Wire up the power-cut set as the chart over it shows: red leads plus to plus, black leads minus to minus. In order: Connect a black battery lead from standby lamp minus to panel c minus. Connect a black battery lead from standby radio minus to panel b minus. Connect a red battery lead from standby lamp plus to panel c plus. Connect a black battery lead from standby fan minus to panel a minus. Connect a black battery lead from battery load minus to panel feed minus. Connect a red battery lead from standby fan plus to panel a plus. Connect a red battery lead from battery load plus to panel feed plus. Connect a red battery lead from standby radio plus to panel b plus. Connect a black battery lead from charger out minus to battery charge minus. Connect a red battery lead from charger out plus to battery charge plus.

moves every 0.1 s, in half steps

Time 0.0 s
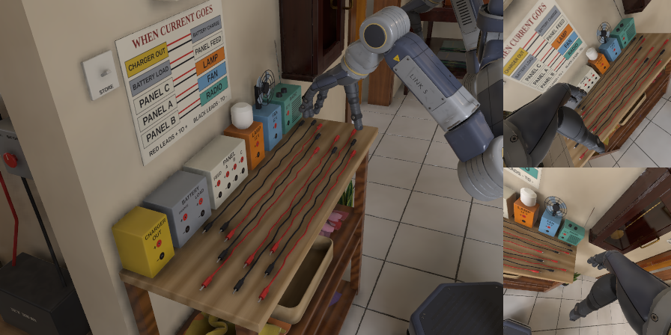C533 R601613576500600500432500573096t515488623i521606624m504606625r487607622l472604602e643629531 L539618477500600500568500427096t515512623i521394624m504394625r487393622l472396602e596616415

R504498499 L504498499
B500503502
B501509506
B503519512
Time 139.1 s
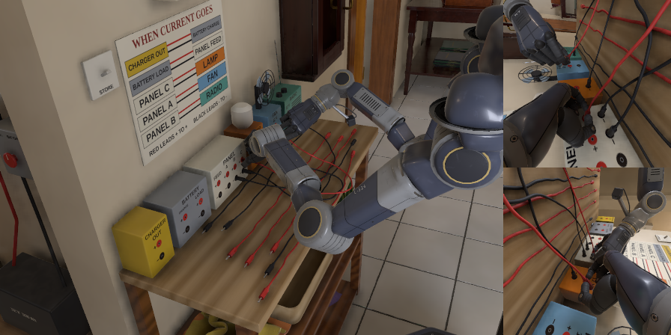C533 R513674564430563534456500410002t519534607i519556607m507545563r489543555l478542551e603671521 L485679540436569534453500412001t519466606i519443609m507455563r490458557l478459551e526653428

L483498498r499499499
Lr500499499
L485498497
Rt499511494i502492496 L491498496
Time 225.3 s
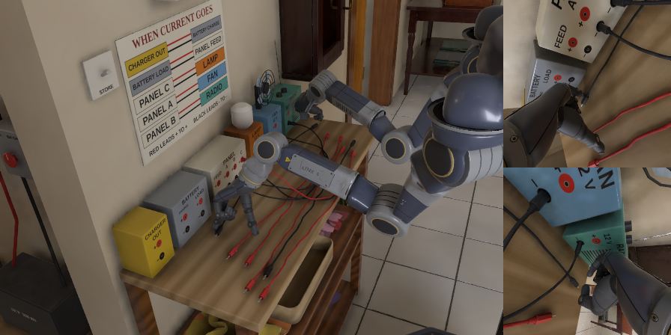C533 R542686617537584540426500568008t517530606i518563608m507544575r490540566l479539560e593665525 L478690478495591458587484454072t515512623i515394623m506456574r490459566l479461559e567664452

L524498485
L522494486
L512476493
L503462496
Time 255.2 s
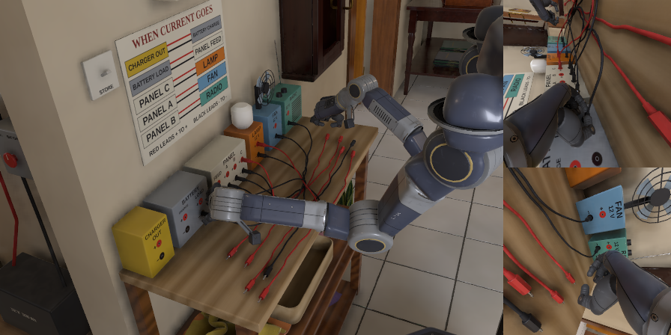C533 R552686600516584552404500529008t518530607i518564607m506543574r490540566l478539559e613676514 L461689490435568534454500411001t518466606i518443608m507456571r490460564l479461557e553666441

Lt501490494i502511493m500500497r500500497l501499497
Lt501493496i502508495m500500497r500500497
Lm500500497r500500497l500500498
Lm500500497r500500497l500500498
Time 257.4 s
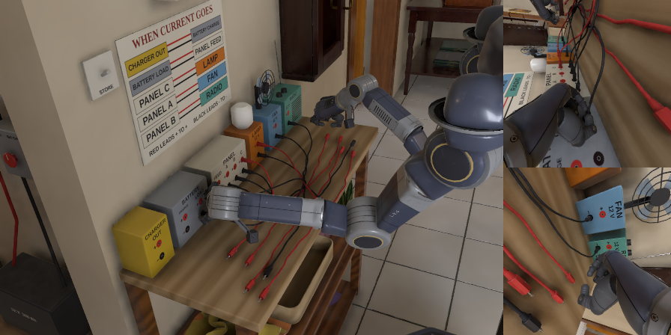C533 R552686600516584552404500529008t518530607i518564607m506543574r490540566l478539559e613676515 L460688491435569534453500412002t521466605i519443607m507455562r490457556l478458551e551664443

L509490495t500505502i499496500
L516482492500498500500t500503500
L521472489500494500500t498501500i499497500m500501505r500501502l501502502
L525466487501488497500m500501506r500502506l501503503
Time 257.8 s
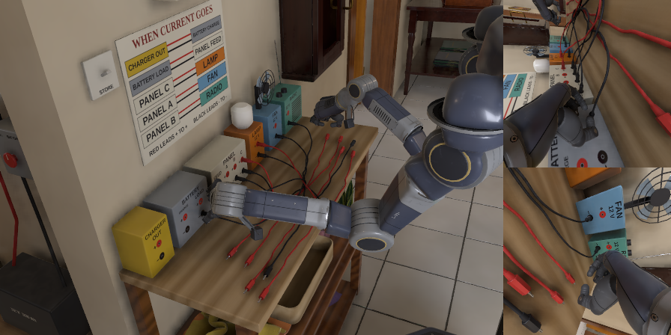C533 R552685600516584552404500529008t518530607i518564607m506543574r490540566l478539559e613676514 L462685489435568532455500410008t520470606i518438607m507455563r490457557l478459551e554666442

L524468485502476495500t498499500i500498500m500499507r500501504l500501504
L521470484502468495500m500500506r500501503l500501503
L522470486502464495500t499500500m500500505r500500502
L520470487502464495500m500501504l500500502
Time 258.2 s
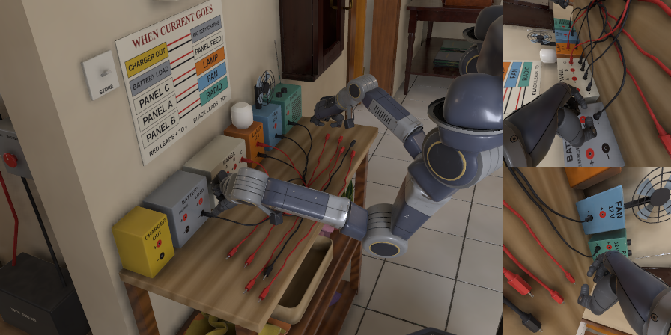C533 R552686600516584552404500529008t518530607i518564607m506543574r490540566l478539559e613676514 L467678486432571519476502403008t518470606i518437607m507456572r490459562l479461556e562669441

L519472485502464495500r500500502l500500502
L518476482502464495500r500500502e530504505
L516482478502464495500r500500502l500500502
L513486477502464495500r500500502
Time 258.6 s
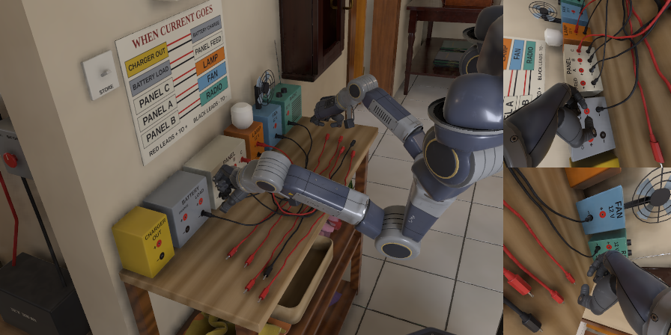C533 R552686600516584552404500529008t518530607i518564607m506543574r490540566l478539559e613676514 L471673482432574501503504400008t518470606i518436607m507456574r490459564l478461558e569671441

L511490474503464494500l501500502
L509492470503464494500r500501501
L508498469501464493500
L508504469501464493500
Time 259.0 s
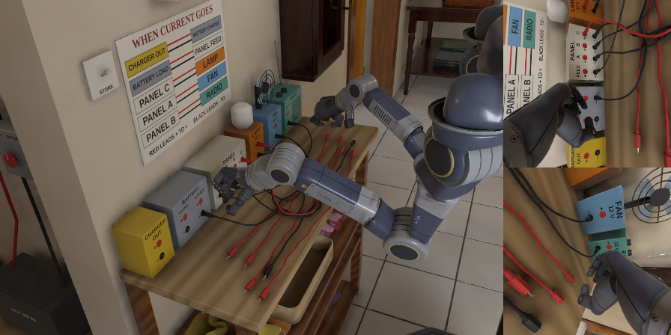C533 R552685600516584552404500529008t518530607i518564607m506543574r490540566l478539559e613676514 L473672475438577485530505405008t518470606i518436607m507456574r490460566l479461560e573671440

L507510471502464495500
L507512474502464495500
L509516477501464493500
L509522479501464493500e515496512
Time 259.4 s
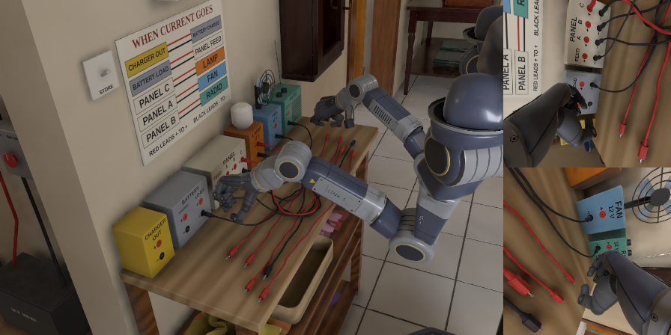C533 R552685600516584552404500529008t518530607i518564607m506543574r490540566l478539559e613676514 L475675469448580470555504417008t518470606i518436607m507456574r490460566l479461560e576672440

L509526482502464495500e515494512
L508528485502464495500
L508530485502464495500
L508530485501464493500
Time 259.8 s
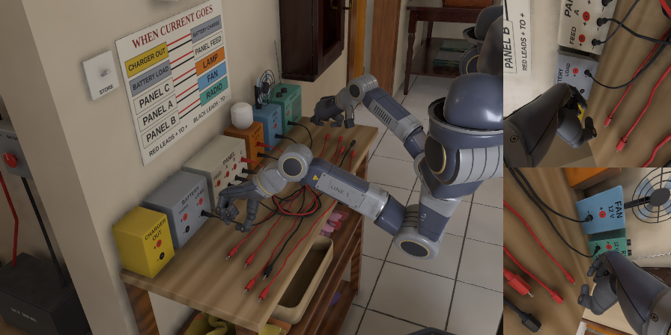C533 R552685600516584552404500529008t518530607i518564607m506543574r490540566l478539559e613676514 L477682465462583459576502435008t518470606i518436607m507456574r490460566l479461560e579671442

L506524486502472495500
L504514491501482497500
L503506494499490498500
hold
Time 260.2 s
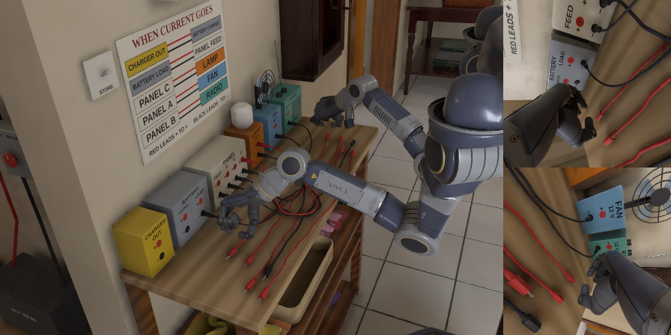C533 R552686600516584552404500529008t518530607i518564607m506543574r490540566l478539559e613676514 L478685463471584454585500447008t518470606i518436607m507456574r490460566l479461560e580670444

hold
hold
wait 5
L499502498
hold
